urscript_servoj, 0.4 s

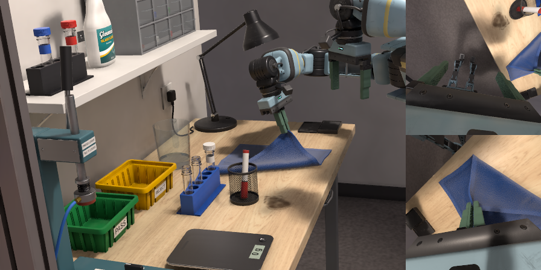R joints 104 75 -73 105 -75 105 -80, 400 -409 104, -23 16 -96, 91 39 -15, 4. L joints 151 5 -95 78 127 -97 74, 431 -30 315, 0 0 -100, 0 -100 0, 110. Torso joints 435. Camera 1311 1152 702, -35 -88 -32, -91 40 -8
servoj([1.8144, 1.3115, -1.2707, 1.8331, -1.3097, 1.8309, -1.3877]) # right
rq_move(246) # right
servoj([2.6337, 0.0954, -1.6535, 1.3677, 2.2128, -1.6849, 1.2836]) # left
rq_move(0) # left
set_torso([0.435])

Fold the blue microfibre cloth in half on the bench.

servoj([1.7002, 1.5397, -1.2953, 2.0855, -1.2573, 1.6635, -1.1113]) # right
rq_move(240) # right
servoj([2.6335, 0.0952, -1.6538, 1.3669, 2.2125, -1.6852, 1.2830]) # left
